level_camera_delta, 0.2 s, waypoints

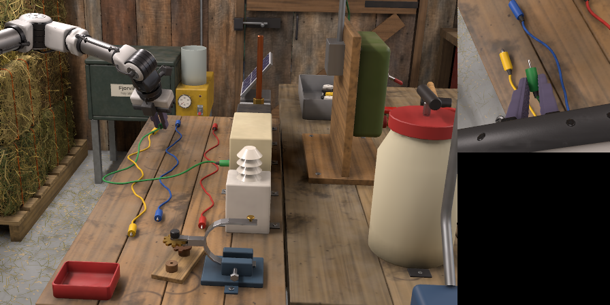R -186 551 1706, 16 86 48, 95 -1 -32, 14. Camera 605, 0 35 94, 100 -1 0

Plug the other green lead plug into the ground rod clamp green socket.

R533482502500532500486
